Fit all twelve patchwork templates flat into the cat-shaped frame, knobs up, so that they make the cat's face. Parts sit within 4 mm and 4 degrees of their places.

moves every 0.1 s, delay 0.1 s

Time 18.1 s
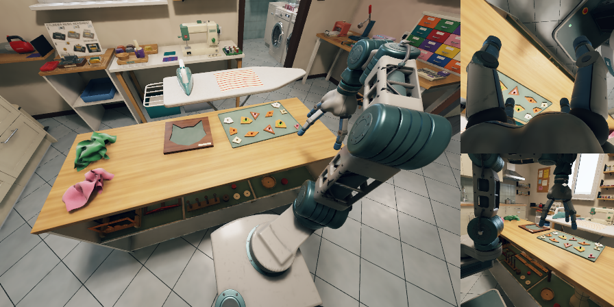C552 R594606360500600500402500479160t500407658i593500658m500593658r407500658e571550294

hold
R500498500
R500492500e500492500
R500483500e500483500
R500476500e499478500
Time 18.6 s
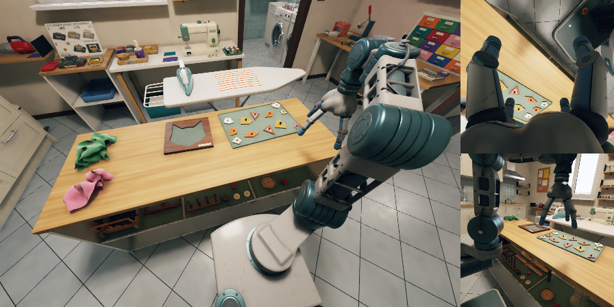C552 R594606360500600500402500479160t500407658i593500658m500593658r407500658e571551294

R500471500e498478500
R499474500e498479499
R499476499e499479500
R500478500e500479501
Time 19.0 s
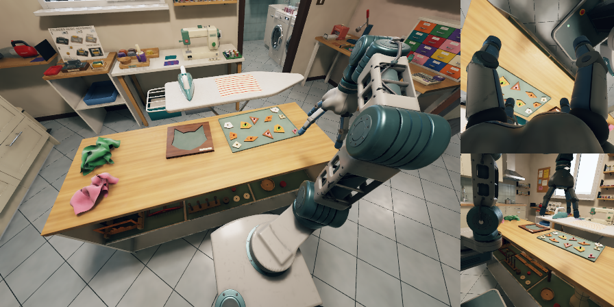C552 R594605360500600500402500479160t500407658i593500658m500593658r407500658e570551293

R500479500e500479501
R499480500e500479501
R500482500e500479501
R500487500e502480500
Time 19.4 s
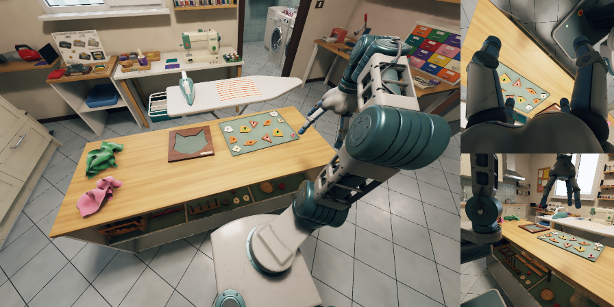C552 R594604360500600500402500479160t500407658i593500658m500593658r407500658e570550293

R500494500e505488502
Re504497503
Re502501503
Re502500503
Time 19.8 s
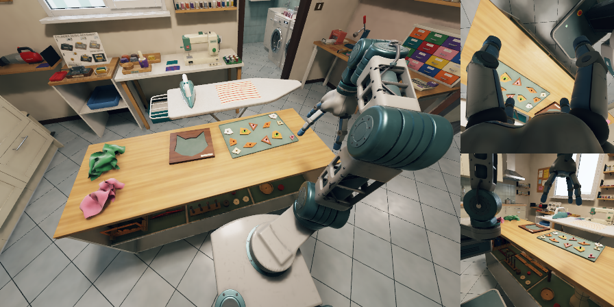C552 R594606361500600500402500479160t500407658i593500658m500593658r407500658e571550293

Re502499503
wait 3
B505500502
B518500508
B533500514
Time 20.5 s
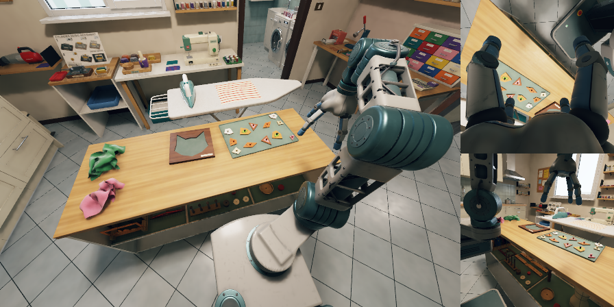C552 R594606361500600500402500479160t500407658i593500658m500593658r407500658e570550294

B543501519
B542501519
B533501514
B518500506
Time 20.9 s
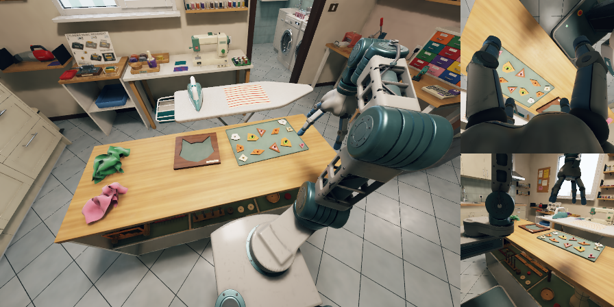C552 R594606360500600499402500479160t500407658i593500658m500593658r407500658e571550292

hold
hold
hold
hold
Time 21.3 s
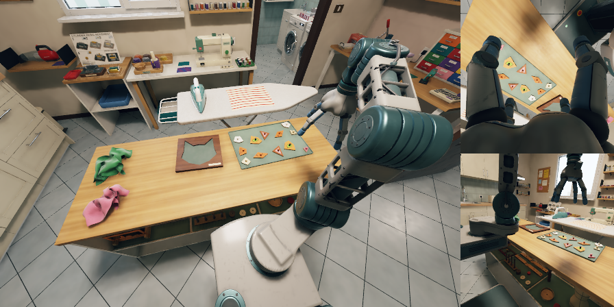C552 R594606361500600500402500479160t500407658i593500658m500593658r407500658e571550293

R499501501500502500500t500508500i492500500m500492500r508500500
R499502502500505500500t500512500i488500500m500488500r512500500
R497507508500512500500t500511500i489500500m500489500r511500500
R495514513500519500500t500511499i490500499m500490499r510500499
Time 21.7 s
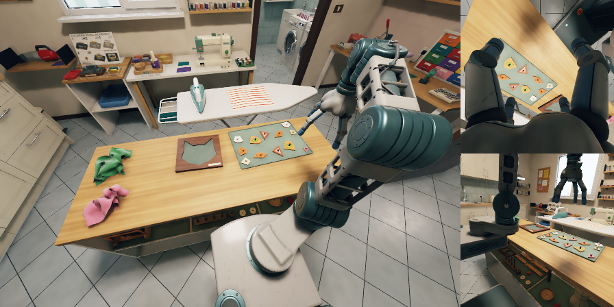C552 R593607361500600500402500482154t500414658i587500658m500587658r413500658e570550293

R493523517500526500500t500511500i489500500m500489500r511500500
R492532519500531500500t500511500i489500500m500489500r511500500
R491542520500532500500t500512500i488500500m500489500r512500500
R491550520500532500500t500512500i489500500m500489500r511500500
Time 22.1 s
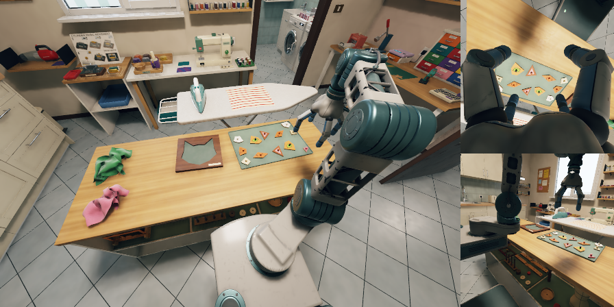C552 R591616368500600499402500518127t500428658i574500658m500574658r426500658e569550299

R491556520501533500500t500511500i489500500m500489500r511500500
R491560520501533499500t500512500i489500500m500489500r511500500
R491560520501532499500t500512500i489500500m500489500r511500500
R491558521501532500500t500512500i489500500m500489500r511500500
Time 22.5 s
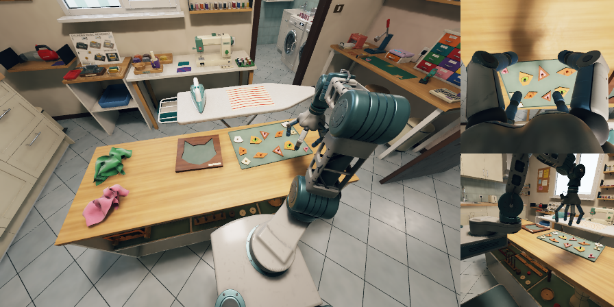C552 R587639376500600499421500562101t500442658i561500658m500562658r439500658e568552311

R491551521501533500500t500512500i488500500m500488500r512500500
R491543520501533499500t500512500i488500500m500488500r512500500
R491533520501533499500t500513500i487500500m500488500r513500500
R491524521501533500500t500513500i487500500m500487500r513500500
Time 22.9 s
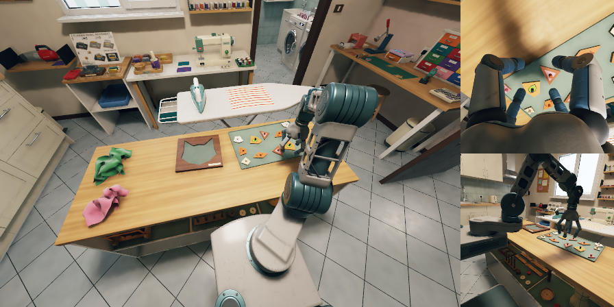C552 R583661385500600499459501591073t500457658i548500658m500549658r452500658e568557327

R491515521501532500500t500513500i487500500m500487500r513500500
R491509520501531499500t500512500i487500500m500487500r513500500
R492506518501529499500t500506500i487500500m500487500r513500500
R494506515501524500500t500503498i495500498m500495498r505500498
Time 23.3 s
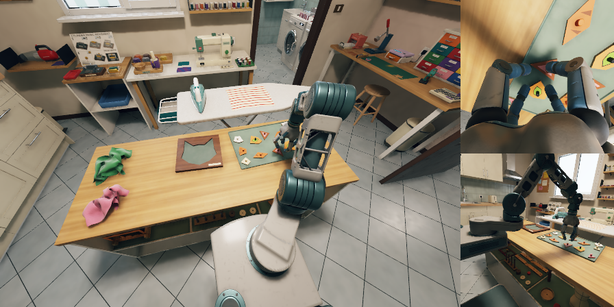C552 R580669393500600499505501600042t500473658i533500658m500534658r467500658e565561337

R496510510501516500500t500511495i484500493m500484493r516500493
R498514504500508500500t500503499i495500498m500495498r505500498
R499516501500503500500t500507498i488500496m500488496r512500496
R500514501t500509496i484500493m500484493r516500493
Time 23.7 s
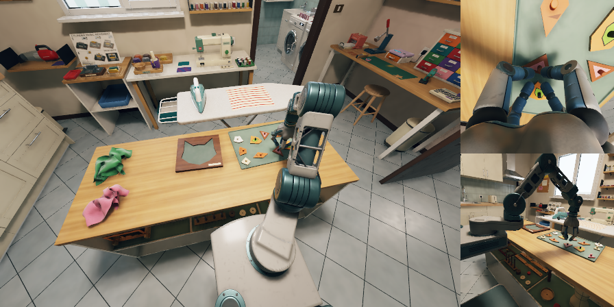C552 R578673398500600500531500595020t500482655i520500654m500521654r480500654e564564342

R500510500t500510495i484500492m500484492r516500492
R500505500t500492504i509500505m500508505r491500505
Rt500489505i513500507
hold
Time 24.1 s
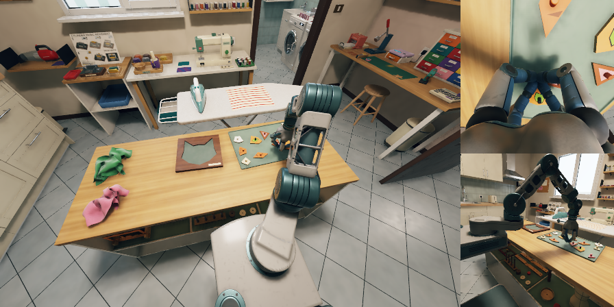C552 R578677398500600500531500595007t500486653i511500651m500512651r489500651e564566344

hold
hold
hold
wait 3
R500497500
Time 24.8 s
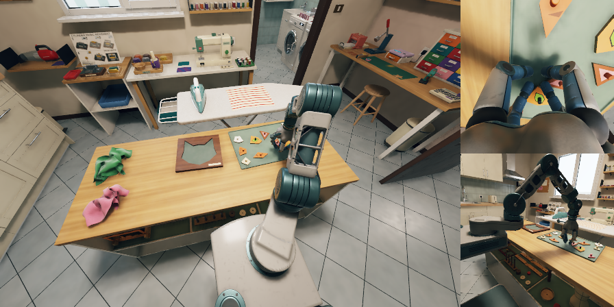C552 R578678398500600500531500595027t500477657i523500657m500523658r477500658e564566344

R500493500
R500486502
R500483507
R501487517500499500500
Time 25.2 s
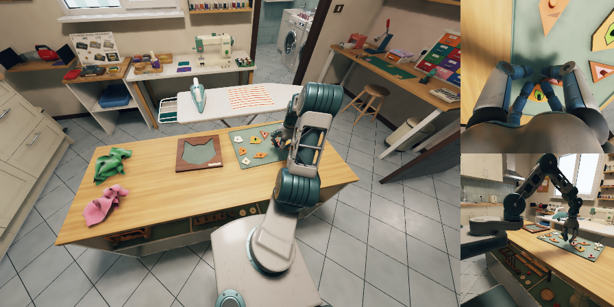C552 R578673399500600500531500595027t500477657i523500657m500523658r477500658e564565343

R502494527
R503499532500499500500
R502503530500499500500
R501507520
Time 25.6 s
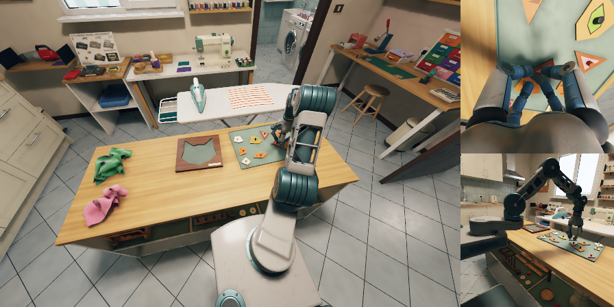C552 R579671410500600500530500595027t500477657i523500657m500523658r477500658e564569348

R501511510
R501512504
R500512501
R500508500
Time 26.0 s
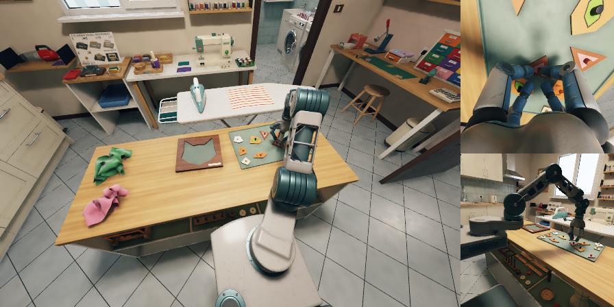C552 R579676414500600500530500596027t500477657i523500657m500523658r477500658e564574353

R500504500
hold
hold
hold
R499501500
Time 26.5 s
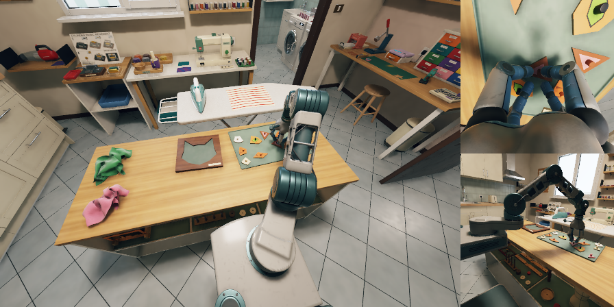C552 R579677414500600500530500596027t500477657i523500657m500523658r477500658e564575354

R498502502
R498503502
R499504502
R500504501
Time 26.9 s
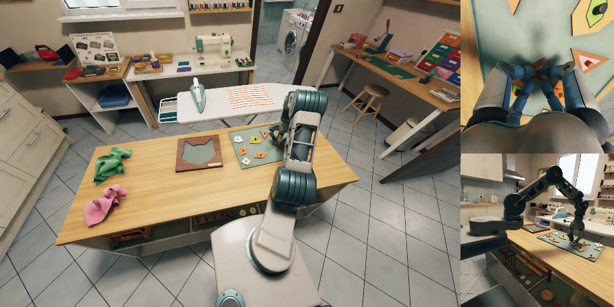C552 R579678414500600500530500596027t500477657i523500657m500523658r477500658e564576354

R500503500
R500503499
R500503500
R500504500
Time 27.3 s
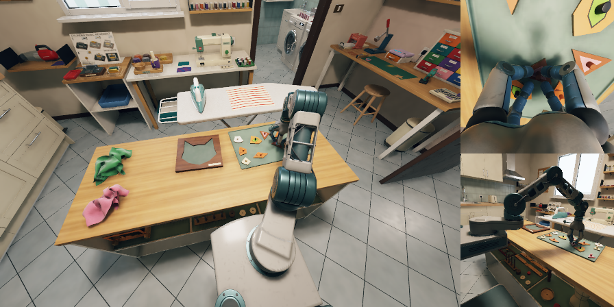C552 R579680414500600500530500596027t500477657i523500657m500523658r477500658e564576355

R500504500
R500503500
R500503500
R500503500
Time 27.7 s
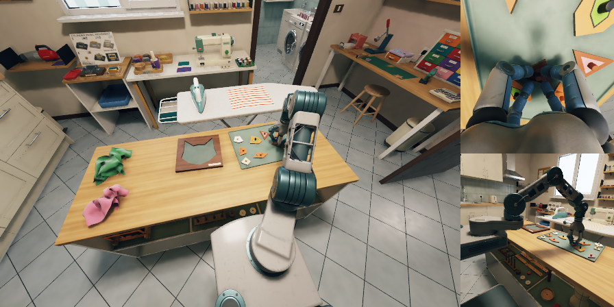C552 R579681415500600500530500596027t500477657i523500657m500523658r477500658e564577355

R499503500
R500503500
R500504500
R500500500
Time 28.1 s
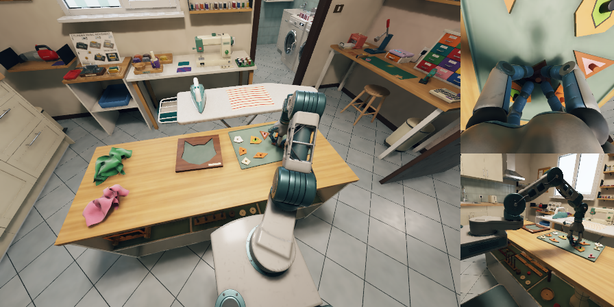C552 R579682415500600500529500596027t500477657i523500657m500523657r477500658e564578356

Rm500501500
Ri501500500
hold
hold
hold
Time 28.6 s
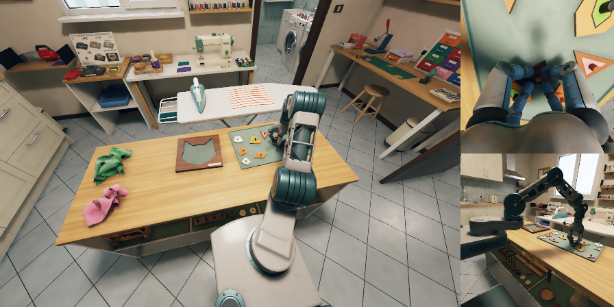C552 R578682415500600500530500596027t500477657i523500657m500523657r477500658e564578356

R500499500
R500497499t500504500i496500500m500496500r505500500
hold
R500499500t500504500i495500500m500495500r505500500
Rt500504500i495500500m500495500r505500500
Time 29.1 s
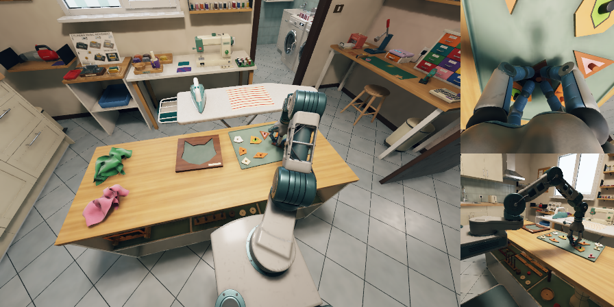C552 R578682414500600500530500596021t500480657i521500657m500521657r480500658e564577356

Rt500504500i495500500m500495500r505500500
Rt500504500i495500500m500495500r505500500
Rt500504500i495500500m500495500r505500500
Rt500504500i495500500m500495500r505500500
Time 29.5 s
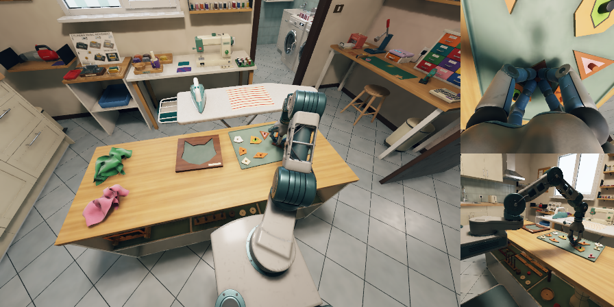C552 R578682415500600500530500596013t500484657i516500657m500516657r485500658e564577356

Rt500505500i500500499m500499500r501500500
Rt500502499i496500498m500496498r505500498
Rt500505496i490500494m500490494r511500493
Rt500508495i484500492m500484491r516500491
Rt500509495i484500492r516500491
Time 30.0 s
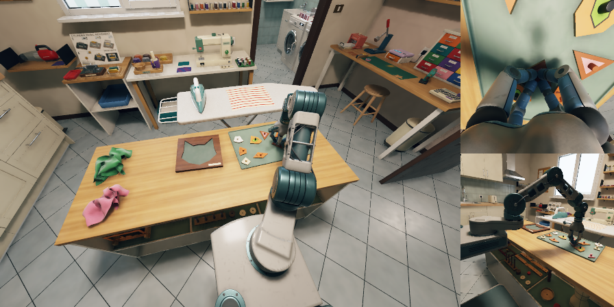C552 R578682414500600500530500596008t500487657i514500657m500514658r487500658e564577356

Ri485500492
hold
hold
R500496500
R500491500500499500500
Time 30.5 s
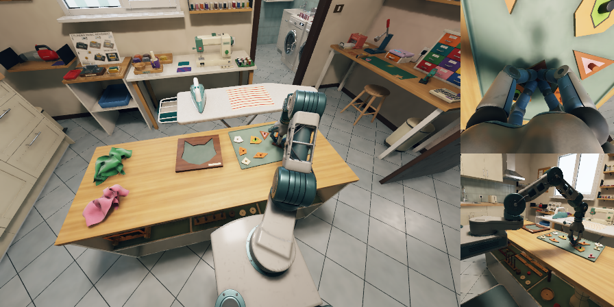C552 R578682414500600500530500596007t500487657i513500657m500513657r488500657e564577356

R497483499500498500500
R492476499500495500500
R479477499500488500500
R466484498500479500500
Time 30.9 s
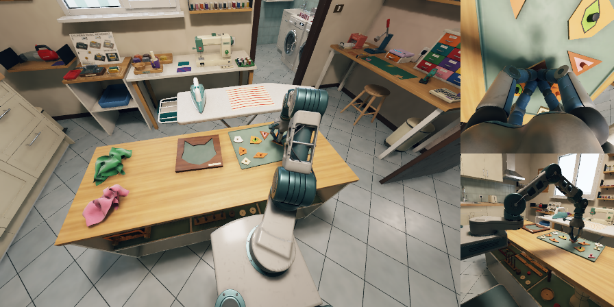C552 R576674414500600500524500597007t500487657i513500657m500513657r488500657e563574353

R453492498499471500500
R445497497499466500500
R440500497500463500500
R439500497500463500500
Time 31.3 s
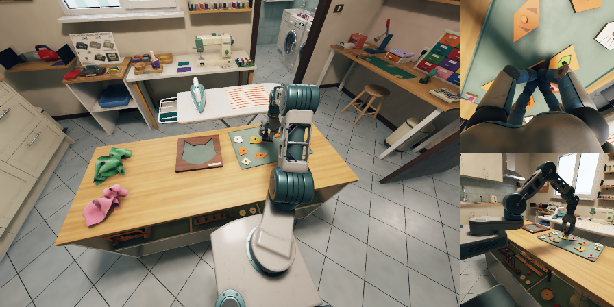C552 R556671413500600500480500598007t500487657i513500657m500513657r488500657e554569351

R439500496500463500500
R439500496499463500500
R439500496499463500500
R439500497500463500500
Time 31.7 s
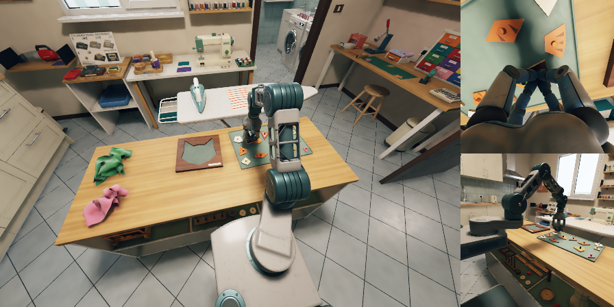C552 R530671412500600500432500573007t500487657i513500657m500513657r488500657e541568351

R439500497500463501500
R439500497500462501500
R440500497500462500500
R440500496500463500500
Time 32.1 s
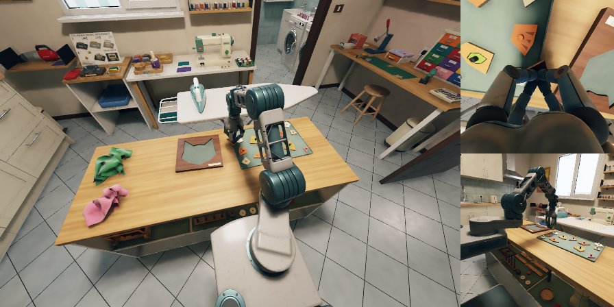C552 R504671411500600500404500526007t500487657i513500657m500513657r488500657e528570351

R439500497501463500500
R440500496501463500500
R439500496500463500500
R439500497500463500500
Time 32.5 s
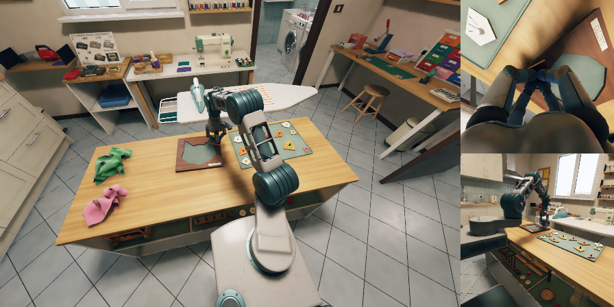C552 R479671409501600500404501472007t500487657i513500657m500513657r488500657e513575352

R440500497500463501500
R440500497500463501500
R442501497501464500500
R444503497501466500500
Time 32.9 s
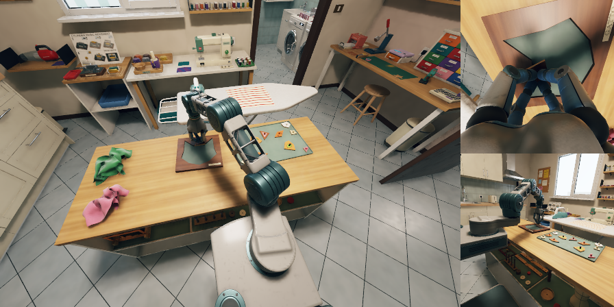C552 R453671408500600500433500426007t500487657i513500657m500513657r488500657e497584353

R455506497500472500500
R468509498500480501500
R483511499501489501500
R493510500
